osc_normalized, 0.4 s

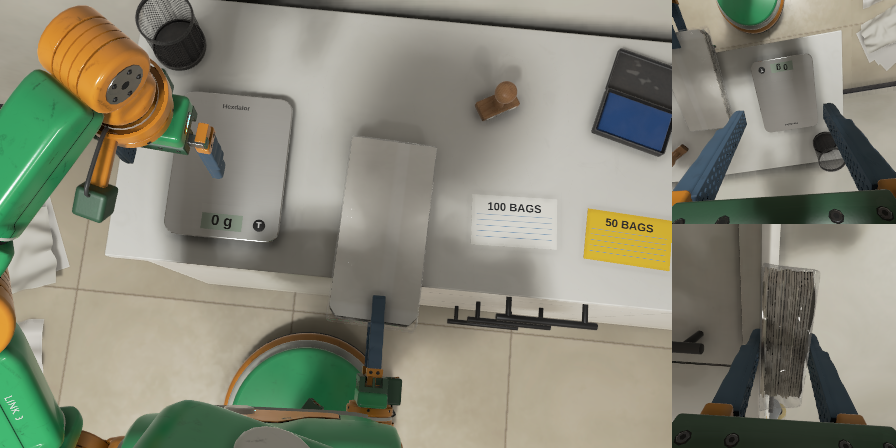R 257 -117 28, 100 -4 -1, 1 -2 100, 41. L 379 112 323, -3 2 -100, 12 99 2, 80. Camera 218 -58 953, 16 0 -99, 5 -100 0

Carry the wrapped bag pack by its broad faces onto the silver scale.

[-0.002, 0.001, 0.173, 0.000, 0.000, 0.000, 0.21, 0.000, 0.000, 0.000, 0.000, 0.000, 0.000, -1.00]
